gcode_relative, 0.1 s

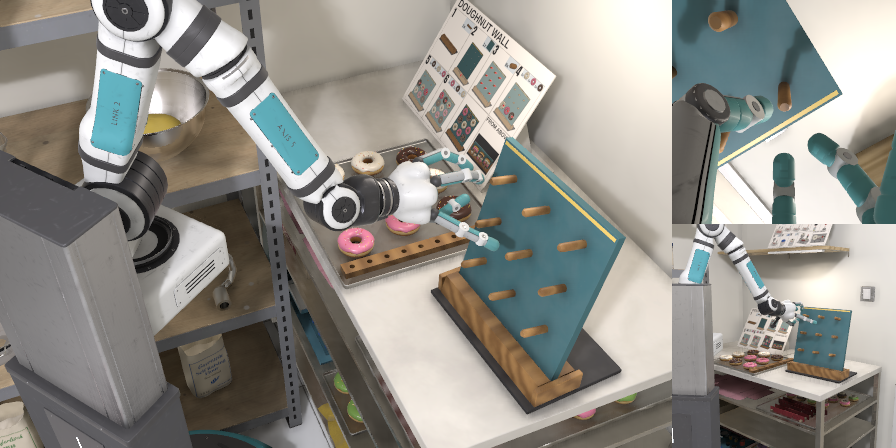R 408 -430 315, 84 -50 -23, 20 -11 97, 38, tips 0 -27 146, 112 -37 130, 16 22 147, -16 22 146, -113 -36 129. Base. Camera -563 -835 1146, 62 43 -66, 54 -84 -3

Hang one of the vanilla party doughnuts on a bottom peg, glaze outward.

G91 G1 X0.0 Y0.0 Z0.0 A0.0 B0.0 C0.0 S49.6
M100 (thumb) 0.0 -8.9 3.5
M100 (index) -3.3 1.2 3.3
M100 (middle) 5.1 6.9 3.8
M100 (ring) -4.6 6.3 3.1
M100 (little) 3.4 1.2 2.8
